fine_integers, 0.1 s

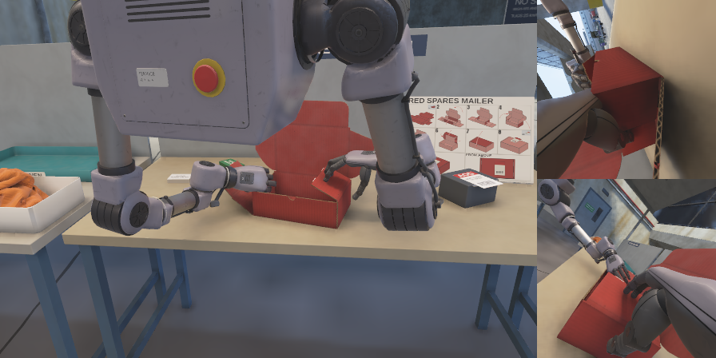R 473 -107 102, 4 48 -88, 6 87 48, 78, tips 15 1 124, 25 93 126, 5 95 125, -15 93 122, -37 92 108. L 503 137 60, 92 -4 -40, 3 100 -3, 0, tips 14 -42 124, 21 -54 126, 5 -54 126, -11 -44 119, -28 -48 110. Base. Camera -513 -313 520, 85 37 -37, 38 -92 -4
47253,-10700,10201,1121,30220,7760,7846,1477,65,12430,2469,9285,12560,500,9537,12501,-1490,9288,12159,-3744,9162,10815,50263,13705,5951,79,19782,-476,0,1403,-4216,12369,2098,-5369,12594,500,-5411,12607,-1053,-4408,11949,-2836,-4849,10968,0,0,0

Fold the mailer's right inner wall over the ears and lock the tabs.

47256,-10097,9365,1132,30420,7055,7613,1477,265,12430,2469,9085,12560,500,9416,12504,-1490,9088,12159,-3744,9062,10815,50187,13653,5805,108,19651,-471,44,2019,-7652,10489,1897,-3350,11665,500,-3927,11797,-1049,-4658,12204,-2855,-4840,10968,-1,1,1
